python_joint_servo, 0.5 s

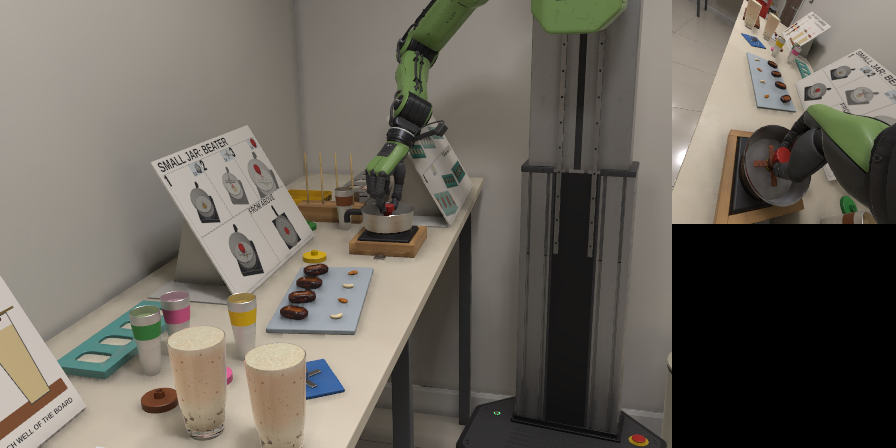R joints -41 43 119 -47 59, 282 -348 94, 0 0 -100, 93 -36 0, 11, tips 14 29 124, 16 67 125, 7 44 71, -10 41 62. Torso joints 904. Base. Camera 1714 226 510, -86 -42 -28, -43 90 -5
arm.servo_j([-0.721, 0.750, 2.073, -0.817, 1.022])
arm.gripper.move(0.011)
arm.move_thumb(0.014, 0.029, 0.124)
arm.move_index(0.016, 0.067, 0.125)
arm.move_middle(0.007, 0.044, 0.071)
arm.move_ring(-0.010, 0.041, 0.062)
torso.move(0.904)
base.move(0.000, 0.000, 0.000)

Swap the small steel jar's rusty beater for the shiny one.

arm.servo_j([-0.721, 0.751, 2.070, -0.816, 1.022])
arm.gripper.move(0.000)
arm.move_thumb(0.009, 0.052, 0.121)
arm.move_index(0.023, 0.047, 0.120)
